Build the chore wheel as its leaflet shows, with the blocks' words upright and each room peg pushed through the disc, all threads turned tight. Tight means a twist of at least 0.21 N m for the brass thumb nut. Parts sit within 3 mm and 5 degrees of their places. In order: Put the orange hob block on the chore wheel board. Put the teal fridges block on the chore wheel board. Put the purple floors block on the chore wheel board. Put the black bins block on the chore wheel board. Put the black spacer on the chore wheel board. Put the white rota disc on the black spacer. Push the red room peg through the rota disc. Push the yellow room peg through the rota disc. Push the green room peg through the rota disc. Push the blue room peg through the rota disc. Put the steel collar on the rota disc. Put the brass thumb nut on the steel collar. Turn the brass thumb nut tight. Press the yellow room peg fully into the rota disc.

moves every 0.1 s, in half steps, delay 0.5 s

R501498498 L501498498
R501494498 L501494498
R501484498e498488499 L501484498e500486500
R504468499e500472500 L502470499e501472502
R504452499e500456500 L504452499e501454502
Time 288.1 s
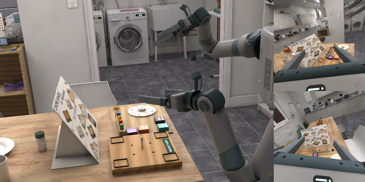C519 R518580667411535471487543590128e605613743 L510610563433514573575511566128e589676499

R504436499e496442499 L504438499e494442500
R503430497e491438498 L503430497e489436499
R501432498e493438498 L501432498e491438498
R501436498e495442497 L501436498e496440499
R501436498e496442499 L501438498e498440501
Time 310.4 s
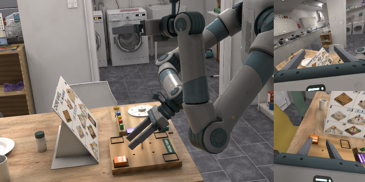C519 R485655557422562489486500599061e533604646 L492545554433514573575511566128e550617491

R582512641501500496500
R581516643
R578520642
R576524641
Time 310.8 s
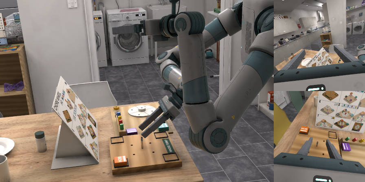C519 R498655578423563489486500599061e535607666 L492545554433514573575511566128e550617491

R569526632
R558528616
R545528593e550488588
R529530566
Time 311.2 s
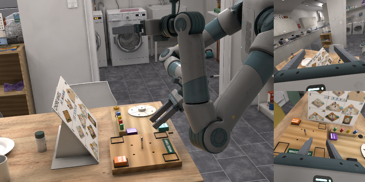C519 R510657599425565489485500599061e540608686 L492545554433514573575511566128e550617491

R516524541
R509516523
hold
R503502503
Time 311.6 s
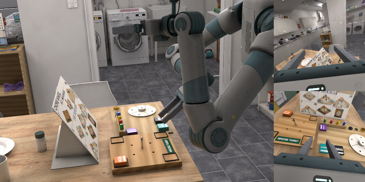C519 R521661619425565489485500599061e550608706 L492545554433514573575511566128e550617491

hold
hold
hold
hold
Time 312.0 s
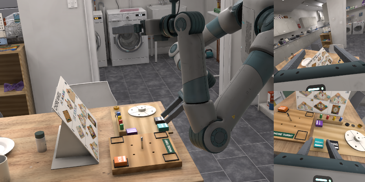C519 R523664626425565489486500599061e555607714 L492545554433514573575511566128e550617491

R501498498
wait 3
R496510499
R489522499
R485534498
R483540499
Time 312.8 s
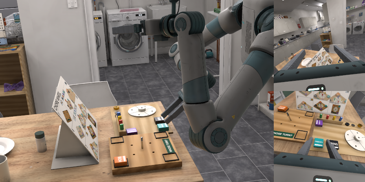C519 R523665626425565489486500599061e555607714 L492545554433514573575511566128e550617491

R485536500
R488528501
R494518500
R498508501
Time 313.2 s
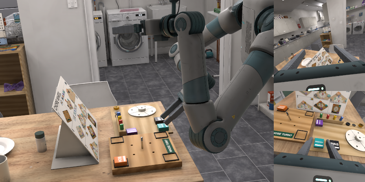C519 R522667626425565489486500599061e555607714 L492545554433514573574511566128e550617491

hold
hold
R500498500499500498460
R500498500500500500460
